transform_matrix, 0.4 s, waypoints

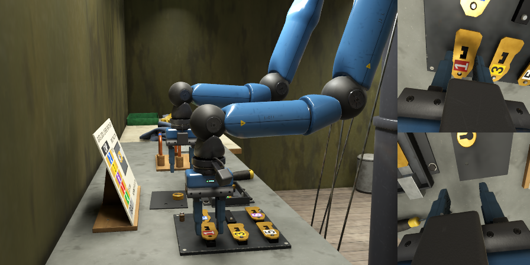R 527 -106 77, 0 0 -100, 100 -1 0, 50. L 504 278 37, 0 -1 -100, -100 1 0, 35. Base. Camera 625 1065 356, -13 -98 -14, -99 13 -1
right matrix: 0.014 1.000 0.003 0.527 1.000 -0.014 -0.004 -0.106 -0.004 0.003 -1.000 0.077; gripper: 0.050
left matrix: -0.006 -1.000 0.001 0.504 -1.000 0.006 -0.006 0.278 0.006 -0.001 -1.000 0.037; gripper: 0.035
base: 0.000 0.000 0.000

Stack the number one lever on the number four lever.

right matrix: 0.015 1.000 0.005 0.526 1.000 -0.015 -0.004 -0.106 -0.004 0.005 -1.000 0.077
left matrix: -0.006 -1.000 0.001 0.484 -1.000 0.006 -0.006 0.214 0.006 -0.001 -1.000 0.062; gripper: 0.025
